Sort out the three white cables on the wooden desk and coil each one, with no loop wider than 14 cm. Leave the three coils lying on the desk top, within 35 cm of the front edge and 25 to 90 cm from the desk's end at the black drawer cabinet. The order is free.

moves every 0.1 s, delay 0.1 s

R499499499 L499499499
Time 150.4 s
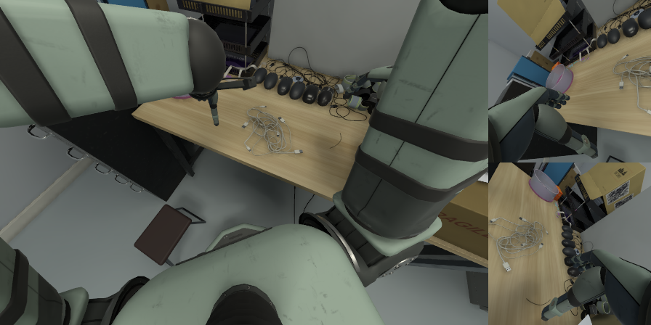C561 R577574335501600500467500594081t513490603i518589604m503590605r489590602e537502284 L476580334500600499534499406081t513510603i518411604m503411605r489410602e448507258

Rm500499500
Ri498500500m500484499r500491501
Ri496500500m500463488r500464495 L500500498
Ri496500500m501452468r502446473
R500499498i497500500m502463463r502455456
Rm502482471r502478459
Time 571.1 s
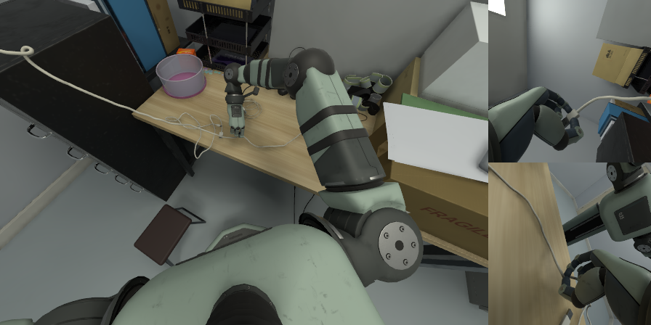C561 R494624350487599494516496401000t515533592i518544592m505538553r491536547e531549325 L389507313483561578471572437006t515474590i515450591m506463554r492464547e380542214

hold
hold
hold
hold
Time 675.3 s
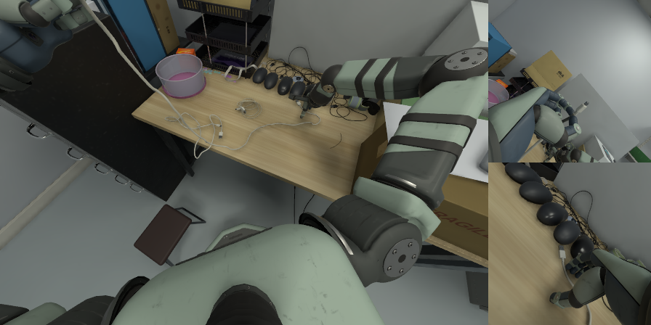C561 R565629384493600503530499595048t512509605i517569606m503570605r490570602e593543308 L453516312596474512513500401000t514469591i517457592m505463553r492463547e374561228

R493499482500462500500 L471503492501505494500
R492499481500457500500e528516478 L467504492501505493500
R492499482500455500500 L467505491501506492500
R494499484500455500500 L468505492500506492500
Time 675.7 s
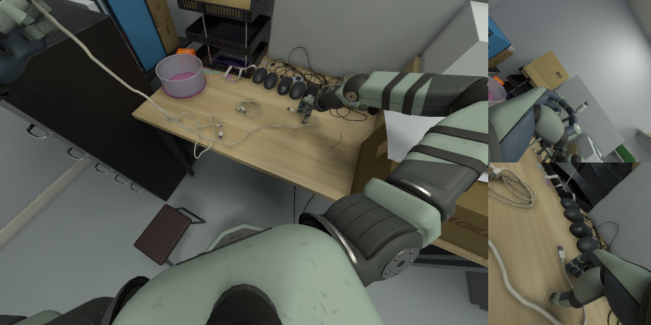C561 R561630376492600498473500596048t512509605i517569606m503570605r490570602e604549299 L440518309593465505506500400000t514469591i517457592m505463553r492463547e373566220

R494499485500455500500 L471506492500505494500
R495500485500455500500 L475506492501504495500
R496500486500456500500 L482506493501503497500
R496500488500455500500 L489507494
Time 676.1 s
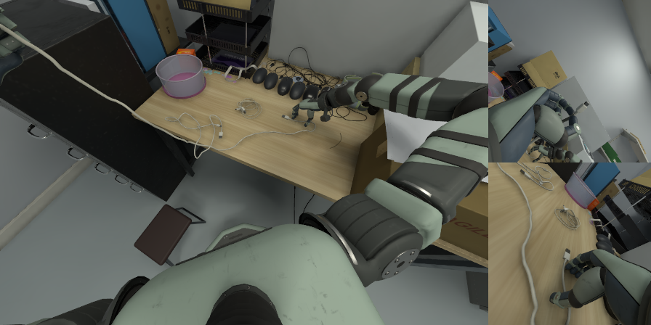C561 R559630370495600494419499559048t512509605i517569606m503570605r490570602e601547302 L429520306590456499499500400000t514469591i517457592m505463553r492463547e374568215

R496499490500455500500 L493507495
R496499490499456500500 L495507495
R497500492499462500500 L497506495
R499500494499468500500 L497506496
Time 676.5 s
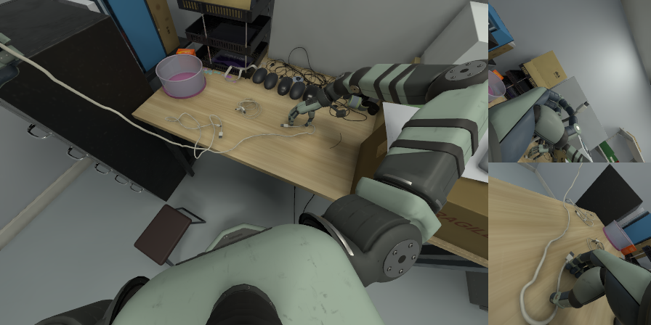C561 R557629366500600492400499498048t512509605i517569606m503570605r490570602e588546313 L426523304590456498498500400000t514469591i517457592m505463553r492463547e374569212

R500500496500473500500 L498505497
R500500497500478500500 L499504497
R500500497500481500500 L499503497
R500500497500481500500t500500499 L499503497
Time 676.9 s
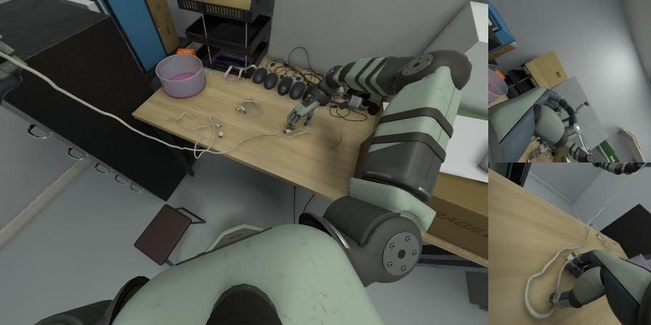C561 R558629365503600492408499461048t512509605i517569606m503570605r490570602e579547319 L425525303590456498498500400000t514469591i517457592m505463553r492463547e374569210

R500500498500481500500i501500499 L499503497
R500500499500480500500 L498504497
R500500499500476500500 L498505497
R501500499500471500500 L498505496
